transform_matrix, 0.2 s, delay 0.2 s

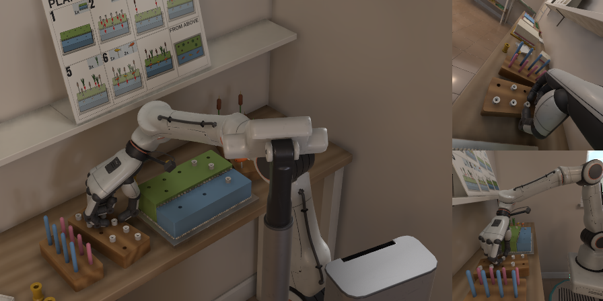R 497 308 40, -1 4 -100, -1 100 4, 9, tips 24 45 154, 25 89 156, 9 62 105, -14 57 94, -30 56 85. Base. Camera -924 670 1292, 74 -35 -58, -43 -90 0
matrix: -1.000 -0.011 -0.007 0.497 -0.012 0.999 0.036 0.308 0.006 0.036 -0.999 0.040; gripper: 0.009; thumb: 0.024 0.045 0.154; index: 0.025 0.089 0.156; middle: 0.009 0.062 0.105; ring: -0.014 0.057 0.094; little: -0.030 0.056 0.085
base: 0.000 0.000 0.000

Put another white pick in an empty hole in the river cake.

matrix: -1.000 -0.011 -0.007 0.497 -0.012 0.999 0.036 0.308 0.006 0.036 -0.999 0.039; gripper: 0.000; thumb: 0.024 0.051 0.154; index: 0.025 0.080 0.156; middle: 0.009 0.063 0.104; ring: -0.014 0.057 0.093; little: -0.030 0.055 0.084
